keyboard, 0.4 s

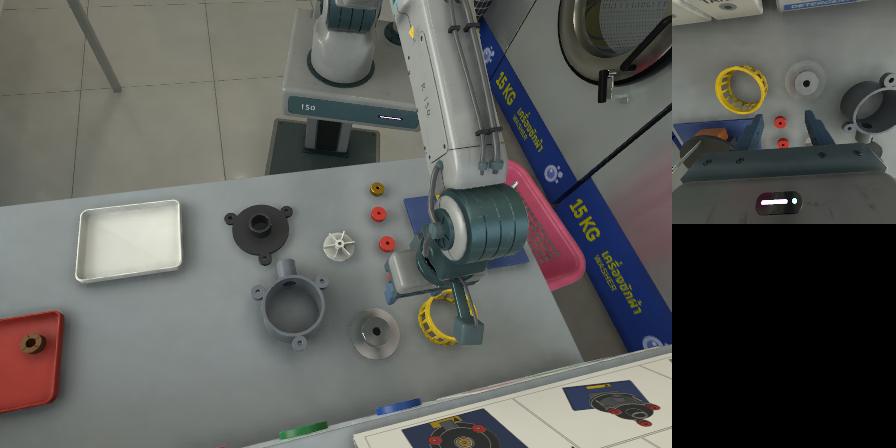R 174 539 175, 1 100 1, -98 1 -21, 59. Camera 1463, 10 88 46, 99 -11 0

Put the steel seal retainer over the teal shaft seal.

> a32 f48 s33
